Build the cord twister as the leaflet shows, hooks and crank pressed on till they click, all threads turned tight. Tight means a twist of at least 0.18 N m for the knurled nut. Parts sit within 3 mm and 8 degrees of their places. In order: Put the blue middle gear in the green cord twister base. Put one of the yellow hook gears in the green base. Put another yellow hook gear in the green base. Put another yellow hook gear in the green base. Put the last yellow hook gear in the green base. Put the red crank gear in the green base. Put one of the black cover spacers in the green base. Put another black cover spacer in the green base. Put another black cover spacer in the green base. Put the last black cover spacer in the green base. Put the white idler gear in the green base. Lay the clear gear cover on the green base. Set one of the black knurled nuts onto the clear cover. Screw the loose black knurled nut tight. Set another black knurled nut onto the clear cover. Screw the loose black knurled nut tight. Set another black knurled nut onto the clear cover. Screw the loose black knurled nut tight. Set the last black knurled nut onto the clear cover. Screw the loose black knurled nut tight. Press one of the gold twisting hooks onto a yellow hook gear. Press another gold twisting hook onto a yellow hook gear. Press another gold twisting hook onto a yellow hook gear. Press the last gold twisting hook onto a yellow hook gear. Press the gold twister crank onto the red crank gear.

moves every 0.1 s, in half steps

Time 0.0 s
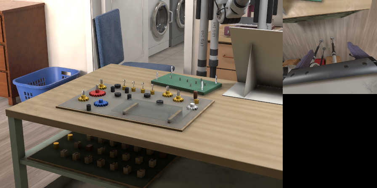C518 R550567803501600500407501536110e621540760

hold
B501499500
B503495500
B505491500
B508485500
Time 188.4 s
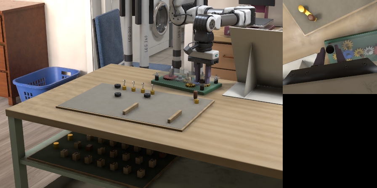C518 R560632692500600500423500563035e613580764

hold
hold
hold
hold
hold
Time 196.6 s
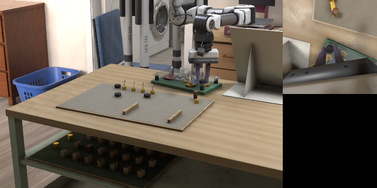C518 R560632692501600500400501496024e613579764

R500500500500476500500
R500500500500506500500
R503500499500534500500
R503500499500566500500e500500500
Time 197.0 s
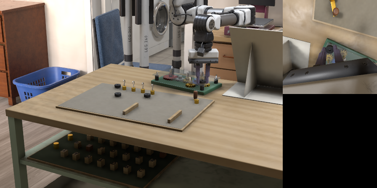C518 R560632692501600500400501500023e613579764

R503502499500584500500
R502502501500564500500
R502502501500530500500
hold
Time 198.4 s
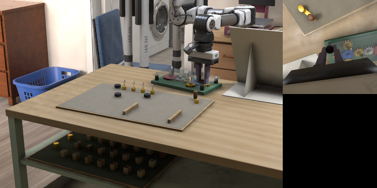C518 R560632692500600500421500562023e613580764

hold
hold
R500500500500502500500
R498496499
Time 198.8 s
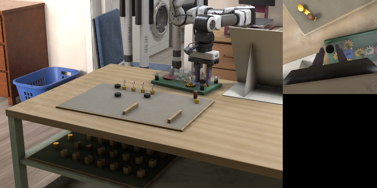C518 R560632692500600500422500562037e613580764

R498486499
R495474497
R468470492
R436472481500498500500
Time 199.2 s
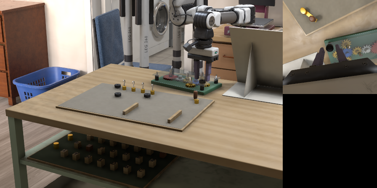C518 R558628691500600500422500562037e612578763

R400484473e432488446
R381494467500496500500e414490438
R370500466500494500500e404492440
R368500465500494500500e395498442
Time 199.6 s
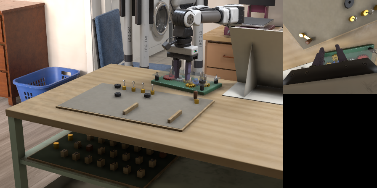C518 R536626685500600500420500560037e596576752

R367500464500496500500e386500447
R371504464500496500500e382502454
R392516472e403508471
R422530479497496501500e427516477
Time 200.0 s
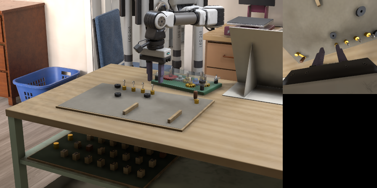C518 R511627678501600501419500558037e573577742

R458536487497498501500e463520489
R485532493e487516494
R498522499
hold
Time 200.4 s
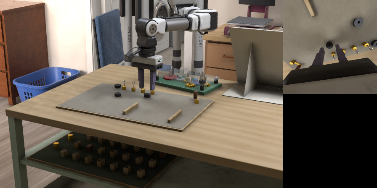C518 R506633677500600500418500557037e569580741

hold
hold
R501506498
R501514498
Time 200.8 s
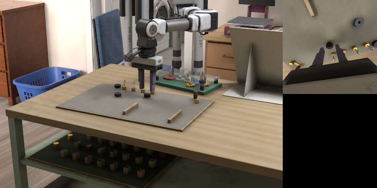C518 R506634676500600500418500557037e569580741

R501526498
R501532498
R500530500
R500522500500500500463
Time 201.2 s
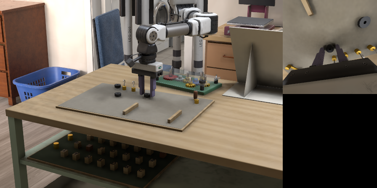C518 R506640676500600500418500557037e569583741

hold
hold
R500500500
hold
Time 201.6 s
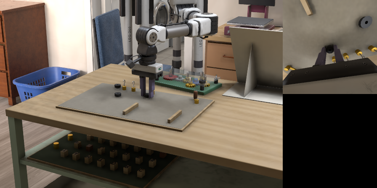C518 R506640676500600500418500557025e569584741

hold
R500498500
R500488500500498500500
R500470500500494500500
R502440501500486500500e497466501
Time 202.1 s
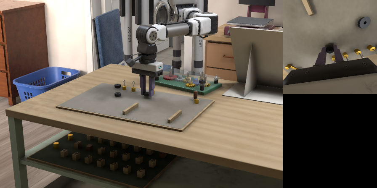C518 R506638676500600500417500556025e569583741

R511420505500476500500e506452505
R544424523500468500500e548456516
R584448543502460501500e594472530
R612474554502456501500e619486542
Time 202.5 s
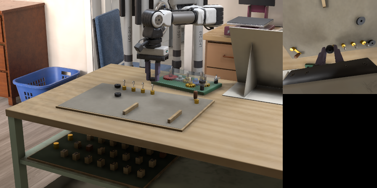C518 R514624680500600499407501538025e578575744

R622492561502452501500e625492554
R623500564502452501500e623494564
R624500564502450501500e617496572
R623500564502452501500e604498575
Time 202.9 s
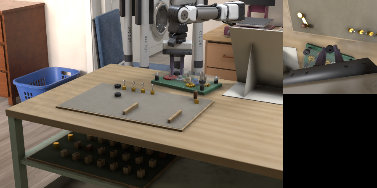C518 R538623693500600499400500506025e602574756

R623502564503452499500e598496583
R623502564503454499500e594496592
R623502562500456500500e584498594
R611506556500462500500e571506588
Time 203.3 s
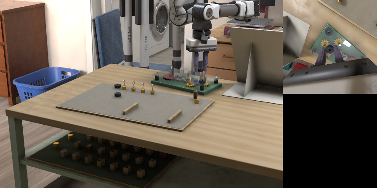C518 R562624705500600500403500474025e621573774

R593512547500470500500e555508576
R564518534503484499500e536508554
R539520520503494499500
R518512508
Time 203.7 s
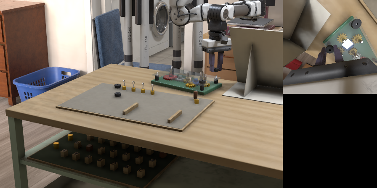C518 R576627713500600500408500461025e629575785

hold
hold
hold
R498508499498500499500
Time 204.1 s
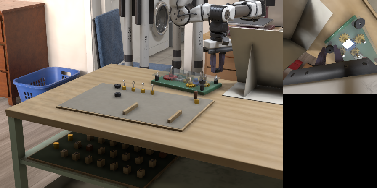C518 R577627713501600501408501461025e629575786

R497512501498492499500
R499512502498458499500
R500504500500418500500e499488502
R500500500499394502500
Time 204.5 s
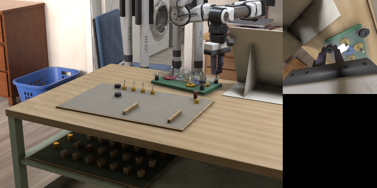C518 R577629713501600500428501431025e629575786

R500498500499390502500e497482501
R500500500500390500500
R500500500500388500500e496476500
R500500500500388500500
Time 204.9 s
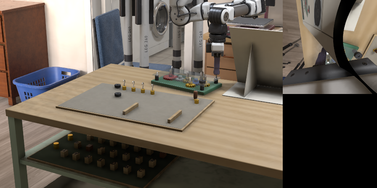C518 R577629713501600500486500401025e629571786

R500500500500396500500
R500506500500432500500e497488501
R500510500
R500514500
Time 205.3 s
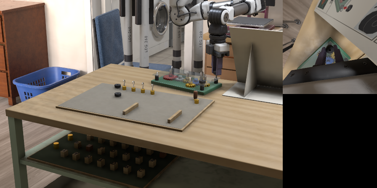C518 R577630713502600501535500406025e628568786

R500516500500500500500
hold
hold
R500504500500542500500
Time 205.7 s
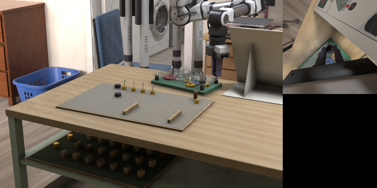C518 R577631713501600501534500406025e628569786

R500504500500582500500
R500504500500606500500e504520500
R500504500500608500500
R500504500500610500500e504514502
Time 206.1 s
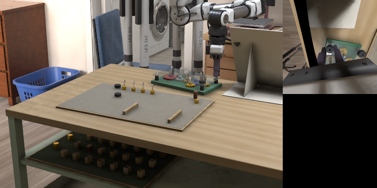C518 R577631713501600500466501406025e629573786

R500504500500610500500
R500502500500610500500
R500502500500604500510e504516502
R500502500500574500506
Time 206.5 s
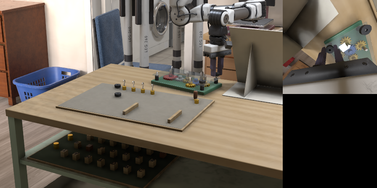C518 R577631713501600500413501452025e629576786

R500502500500538500500
R500502500500514500500
hold
hold
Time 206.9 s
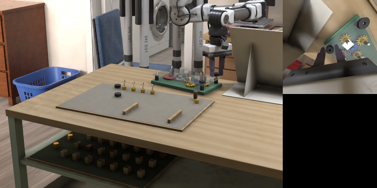C518 R577631713501600500408501461031e630577786

hold
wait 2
R500500500500458500500e498492499
R500500500500416500500
R501500498500390500500e497480501
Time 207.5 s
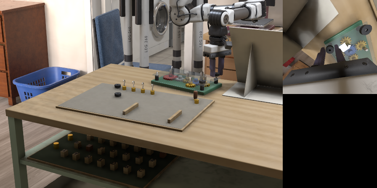C518 R577631713501600500422501438031e629575786

R500500500500390500500
R500500500500390500500
R500500500499390502500e497484501
R500500500499390502500
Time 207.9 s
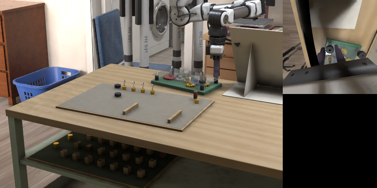C518 R577632713501600500486501401031e629572786

R500498500500396500469
R500500500500428500500
R500500500500466500500e499490502
R500500500500504500500
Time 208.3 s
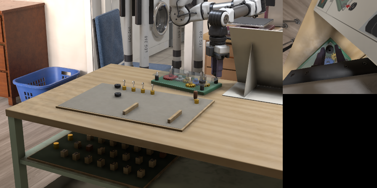C518 R577631713501600501537500407031e628570786

R500500500500532500500
R500500500500564500500
R500500500500586500500e504512502
R500500500500598500500
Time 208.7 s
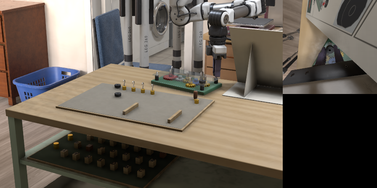C518 R577631713501600500500500400025e629572786

R500500500500600500500
R500500500500600500500e501512498
R500500500500600500500
R500500500500600500500
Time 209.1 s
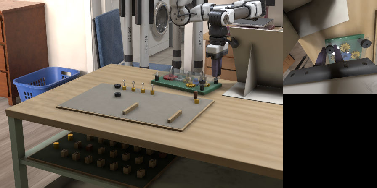C518 R577631713501600500436500423025e629574786

R500502500500594500510e501514498
R500502500500566500506
R500502500500534500500
R500502500500512500500
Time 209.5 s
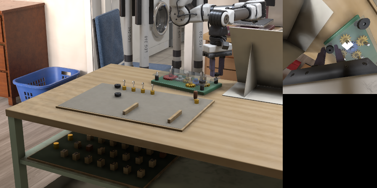C518 R577632713500600500408500460031e630577786

hold
R500498500
hold
hold
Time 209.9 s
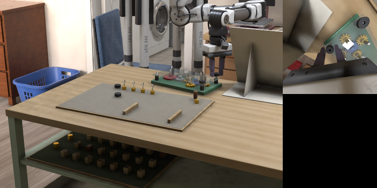C518 R577632713501600500408500462031e630577786

hold
hold
R500500500500458500500
R500500500500416500500e499486502
R500500500500390500500
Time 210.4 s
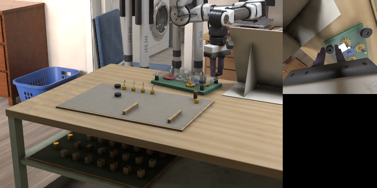C518 R577631713501600500427501432031e629576786

R500500500500388500500e497480501
R500500500500388500500
R500500500500390500500e497482501
R500500500500390500500
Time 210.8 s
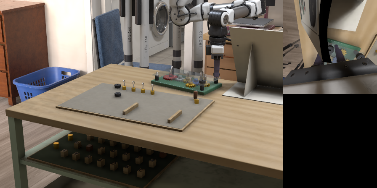C518 R577632713501600500495501400031e629572786

R500500500500396500469e497482501
R500500500500426500500
R500500500500466500500
R500500500500506500500
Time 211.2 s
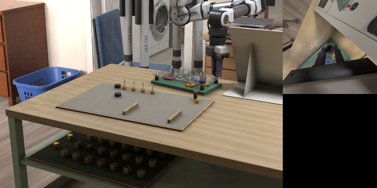C518 R577632713501600501536500407025e628570786

R500500500500532500500
R500500500500562500500e502508501
R500500500500586500500
R500500500500598500500
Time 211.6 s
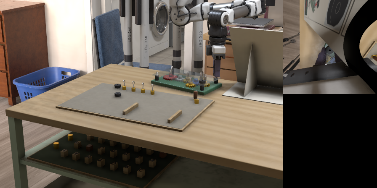C518 R577632713502600500491501400025e629572786

R500500500500600500500e504514502
R500500500500600500500
R500500500500600500500
R500500500500600500500e504514502
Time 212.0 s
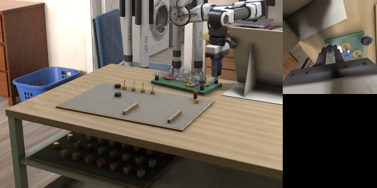C518 R577632713501600500430501429025e629575786

R500500500500596500510
R500500500500568500506
R500500500500534500500
R500500500500510500500
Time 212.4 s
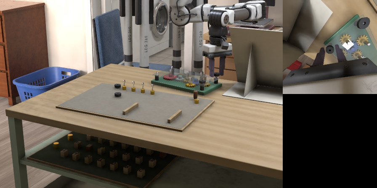C518 R577632713501600499408501462035e630577786

hold
hold
hold
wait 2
R500500500500458500500e498490499
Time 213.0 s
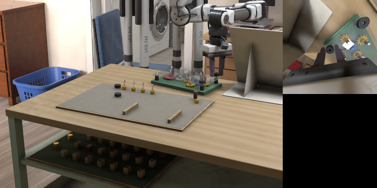C518 R577632713501600499408500462031e630577786

R500500500500416500500
R500500500500392500500e497480501
R500500500500390500500
R500500500500388500500e497480501
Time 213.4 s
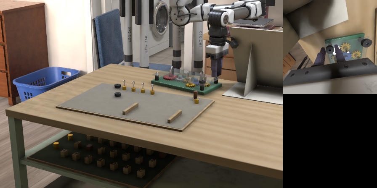C518 R577632713501600500449501414031e629574786

R500498500499388502500
R500500500499388502500e497484501
R500500500500396500469
R500500500500428500500
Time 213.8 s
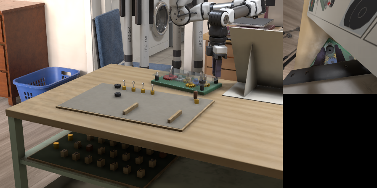C518 R577632713501600500522500402031e629571786

R500500500500466500500
R500500500500504500500
R500500500500532500500e500500500
R500500500500564500500
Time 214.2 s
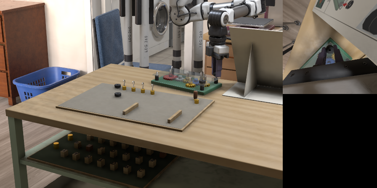C518 R577632713501600501528500404024e629571786

R500500500500586500500
R500500500500598500500e504514502
R500500500500600500500
R500502500500600500500
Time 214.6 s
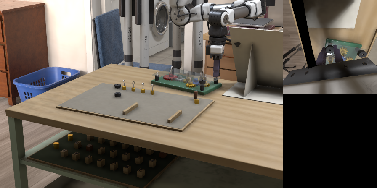C518 R577632713501600500466500406024e629573786

R500502500500600500500e501512498
R500502500500600500500
R500502500500594500510
R500502500500566500507
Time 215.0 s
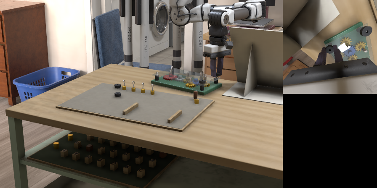C518 R577632713500600500414500448023e630577786

R501502498500534500500
R501502498500512500500
hold
hold
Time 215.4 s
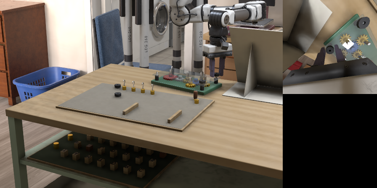C518 R577632713500600500407500462031e630578786

hold
hold
R500500500500458500500e499486502
R500500500500414500500
R500498500500390500500
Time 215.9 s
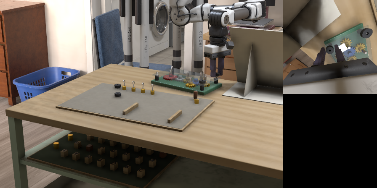C518 R577632713501600500427500432031e630576786

R500500500500388500500e496484498
R500500500500388500500
R500500500500388500500e496476500
R499498502500390500500
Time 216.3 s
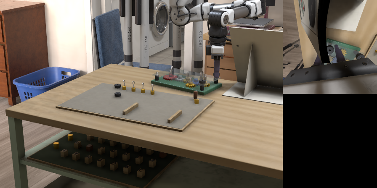C518 R577632713501600500495500400031e629573786

R500498500500396500469
R500500500500426500500
hold
R500500500500506500500e501496503
